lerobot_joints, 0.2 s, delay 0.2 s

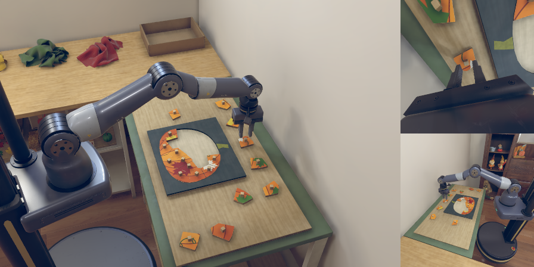R joints 8 78 27 0 75 104, 719 -95 863, -1 0 -100, -93 37 0, 27. Torso joints 540. Base. Camera -31 -985 1915, 38 63 -67, 85 -52 0
{"j1.pos": 8.1, "j2.pos": 77.5, "j3.pos": 27.5, "j4.pos": -0.2, "j5.pos": 75.3, "j6.pos": 103.7, "grip.pos": 24, "t1.pos": 540.3, "forward.pos": 0.0, "left.pos": 0.0, "turn_left.pos": 0.0}

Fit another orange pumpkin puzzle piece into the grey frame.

{"j1.pos": 8.3, "j2.pos": 78.6, "j3.pos": 26.3, "j4.pos": -0.1, "j5.pos": 75.0, "j6.pos": 103.8, "grip.pos": 24, "t1.pos": 540.4, "forward.pos": 0.0, "left.pos": 0.1, "turn_left.pos": 0.0}
